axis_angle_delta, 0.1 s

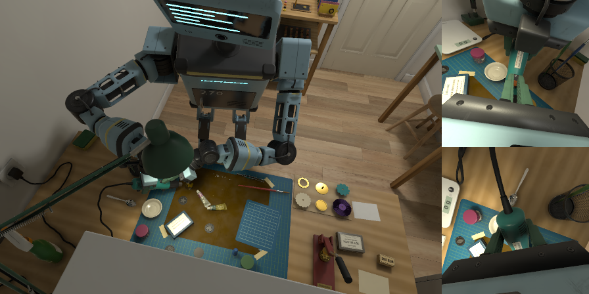R 487 -281 886, 13 -32 -94, -91 -41 1, 45. L 453 -205 884, 34 -80 -50, -92 -40 1, 9. Base. Camera 880 13 1760, -56 -1 -83, -6 100 3

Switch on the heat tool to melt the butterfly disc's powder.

right position: 0.1 -0.1 0.1; rotation: -0.26 -0.82 0.51 0.1; gripper: 3.5
left position: 0.0 0.1 0.0; rotation: 0.95 0.30 0.02 0.2; gripper: 0.0
base: 0.0 0.0 0.0
